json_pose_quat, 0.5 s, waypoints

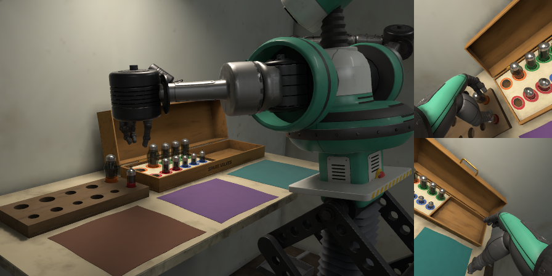R 459 -305 1039, 0 0 -100, 100 0 0, 96, tips 15 -12 123, 21 106 124, 4 106 125, -13 107 122, -28 104 102. L 553 202 939, 1 0 -100, -100 -5 -1, 43, tips 15 -18 124, 24 -75 125, 6 -76 125, -10 -40 66, -22 -39 59. Base. Camera -399 932 1209, 66 -72 -21, -73 -68 2
{"right": {"position": [0.459, -0.305, 1.039], "rotation": [0.001, -0.707, -0.707, 0.000], "gripper": 0.096, "thumb": [0.015, -0.012, 0.123], "index": [0.021, 0.106, 0.124], "middle": [0.004, 0.106, 0.125], "ring": [-0.013, 0.107, 0.122], "little": [-0.028, 0.104, 0.102]}, "left": {"position": [0.553, 0.202, 0.939], "rotation": [0.004, -0.724, 0.690, -0.002], "gripper": 0.043, "thumb": [0.015, -0.018, 0.124], "index": [0.024, -0.075, 0.125], "middle": [0.006, -0.076, 0.125], "ring": [-0.010, -0.040, 0.066], "little": [-0.022, -0.039, 0.059]}, "base": [0.000, 0.000, 0.000]}

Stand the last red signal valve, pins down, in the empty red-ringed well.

{"right": {"rotation": [0.000, -0.707, -0.707, 0.000]}, "left": {"position": [0.533, 0.245, 0.883], "rotation": [0.003, -0.724, 0.690, 0.000]}}
